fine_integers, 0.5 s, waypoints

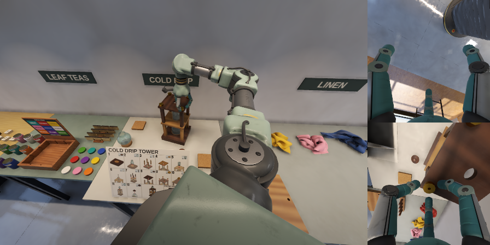R 404 -560 345, 0 0 -100, 22 -98 0, 42, tips 0 -29 147, 25 15 147, -25 15 147. L 96 539 450, 0 0 -100, 0 -100 0, 142, tips 0 82 147, 71 -41 147, -71 -41 147. Base. Head -57 43. Camera 70 -70 776, 40 -61 -69, -84 -55 0
40417,-56037,34472,31188,3491,-21,4179,0,-2881,14685,2492,1487,14654,-2489,1457,14680,9598,53861,45036,-31404,8,52,14210,0,8200,14657,7107,-4106,14653,-7111,-4100,14653,0,0,0,-9905,7546

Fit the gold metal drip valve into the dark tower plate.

43054,-52532,37735,31189,3496,-31,5781,0,-3683,14686,3198,1874,14654,-3191,1868,14681,9586,53859,45038,-31402,7,66,14210,0,8202,14656,7109,-4108,14652,-7113,-4101,14652,6,-2,0,-9897,7547
